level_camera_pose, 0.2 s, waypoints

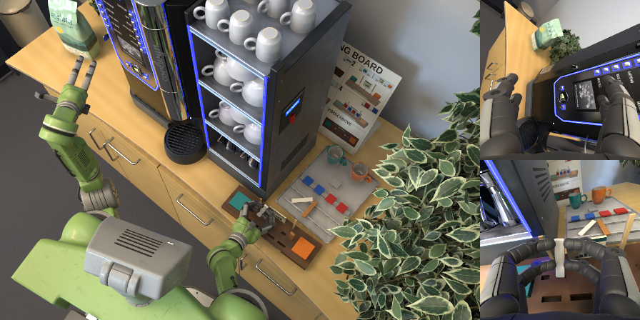R 60 1422 533, 55 29 79, 77 20 -61, 10, tips 18 -13 131, 18 13 131, -18 13 131, -18 -14 131. L -484 1053 785, -9 44 89, 46 -78 43, 126, tips 18 74 147, 18 -74 147, -18 -74 147, -18 74 147. Base. Camera 1493, -1 89 45, 100 2 0
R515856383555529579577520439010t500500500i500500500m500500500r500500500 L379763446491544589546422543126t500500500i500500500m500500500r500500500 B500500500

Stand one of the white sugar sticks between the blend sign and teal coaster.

R516856383556528578577519439000t500516489i500477483m500476483r500524483
